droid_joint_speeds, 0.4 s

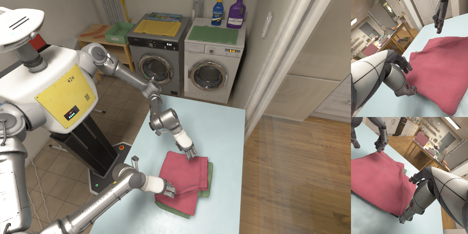R joints 60 54 -74 111 -146 60 -110, 589 -136 132, 7 2 -100, 97 22 7, 104, tips 9 -10 133, 25 111 135, 7 113 135, -11 113 132. L joints 29 27 -43 109 18 -71 34, 630 81 124, 9 -4 -100, -90 42 -9, 48, tips 13 -17 134, 24 -82 135, 7 -82 135, -11 -82 131. Torso joints 805. Base. Camera 768 -300 986, -26 55 -80, 92 38 -4

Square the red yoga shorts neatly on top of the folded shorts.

[0.00, 0.00, 0.00, 0.00, 0.00, 0.00, 0.00, 0.00, 0.000, 0.000, 0.000, 0.000, 0.000, 0.000, 0.000, 0.000, 0.000, 0.000, 0.000, 0.000, 0.22, 0.23, -0.03, -0.27, 0.75, 0.47, -0.71, 0.59, 0.000, -0.002, -0.001, 0.001, 0.004, -0.001, 0.000, -0.001, 0.000, 0.000, 0.000, 0.000, 0.000, 0.000, 0.000, 0.000]
